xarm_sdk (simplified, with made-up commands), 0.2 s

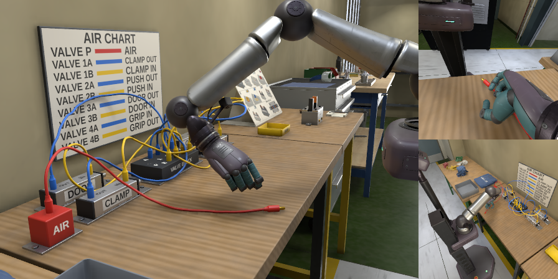R 429 192 47, -23 -42 -88, -88 48 0, 14, tips 17 26 106, 17 68 107, 6 43 74, -10 40 66, -22 39 59. Base. Camera 126 967 366, 45 -86 -24, -89 -46 -2
arm.set_servo_cartesian([429.4, 192.4, 46.7, -179.8, -28.9, -119.0])
arm.set_gripper_position(128)
arm.move_thumb(17.4, 26.1, 106.2)
arm.move_index(17.2, 67.6, 107.5)
arm.move_middle(6.5, 43.3, 74.0)
arm.move_ring(-9.9, 40.2, 66.2)
arm.move_little(-21.6, 39.2, 59.5)
base.move(0.0, 0.0, 0.0)

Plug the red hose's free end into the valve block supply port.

arm.set_servo_cartesian([413.4, 200.9, 47.0, -179.9, -29.1, -130.7])
arm.set_gripper_position(131)
arm.move_thumb(16.7, 25.5, 107.0)
arm.move_index(17.0, 67.5, 107.4)
arm.move_middle(5.7, 43.6, 74.4)
arm.move_ring(-9.9, 40.2, 66.3)
arm.move_little(-21.6, 39.6, 59.2)
base.move(-0.1, -0.1, 0.0)
